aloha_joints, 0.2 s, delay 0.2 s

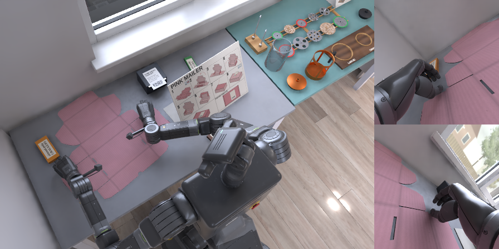R joints 49 1 -76 69 -23 -81 87, 590 15 21, 47 -20 -86, 84 -20 50, 16, tips 16 33 124, 21 64 125, 4 65 125, -12 65 122, -28 67 110. L joints 4 38 0 94 20 -34 22, 532 434 21, 43 4 -90, -89 -16 -43, 18, tips 15 -31 124, 21 -64 125, 4 -64 125, -12 -65 122, -28 -67 109. Torso joints 298. Base. Camera -136 318 1428, 34 -29 -89, -56 -83 5
[0.072, 0.666, -0.007, 1.645, 0.355, -0.598, 0.390, 0.19, 0.015, -0.031, 0.124, 0.021, -0.064, 0.125, 0.004, -0.064, 0.125, -0.012, -0.065, 0.122, -0.028, -0.067, 0.109, 0.855, 0.010, -1.319, 1.199, -0.394, -1.406, 1.516, 0.16, 0.016, 0.033, 0.124, 0.021, 0.064, 0.125, 0.004, 0.065, 0.125, -0.012, 0.065, 0.122, -0.028, 0.067, 0.110, 0.298, 0.000, 0.000, 0.000]

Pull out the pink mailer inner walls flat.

[0.072, 0.665, -0.007, 1.646, 0.354, -0.599, 0.390, 0.25, 0.015, -0.026, 0.125, 0.021, -0.064, 0.125, 0.004, -0.064, 0.125, -0.012, -0.065, 0.122, -0.028, -0.067, 0.109, 0.804, 0.058, -1.361, 1.371, -0.416, -1.533, 1.515, 0.29, 0.014, 0.021, 0.125, 0.021, 0.064, 0.126, 0.004, 0.064, 0.126, -0.012, 0.065, 0.122, -0.028, 0.068, 0.109, 0.297, 0.000, 0.000, 0.000]
